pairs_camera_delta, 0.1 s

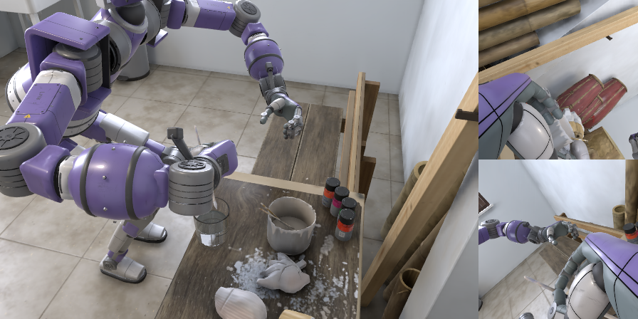R -78 -22 823, -48 -14 86, 86 -23 45, 0, tips 17 38 106, 19 52 108, 6 44 65, -10 42 58. L 93 -91 1039, -50 55 -67, -87 -31 39, 50, tips 15 -14 124, 21 -79 125, 4 -79 125, -12 -79 121. Camera 942, 0 -78 -63

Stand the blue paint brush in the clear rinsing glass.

R: position x=-2 y=+9 z=+7 rotation rx=+5.5 ry=+0.1 rz=+0.7 grip=+1 thumb thumb_x=+1 thumb_y=+4 thumb_z=-2 index index_x=+0 index_y=-5 index_z=-3 middle middle_x=+0 middle_y=+0 middle_z=+0 ring ring_x=+0 ring_y=-1 ring_z=+1 | L: position x=+0 y=+0 z=+0 grip=+1 thumb thumb_x=+0 thumb_y=+0 thumb_z=+0 index index_x=+0 index_y=+1 index_z=+0 middle middle_x=+0 middle_y=+0 middle_z=+0 ring ring_x=+0 ring_y=+0 ring_z=+0
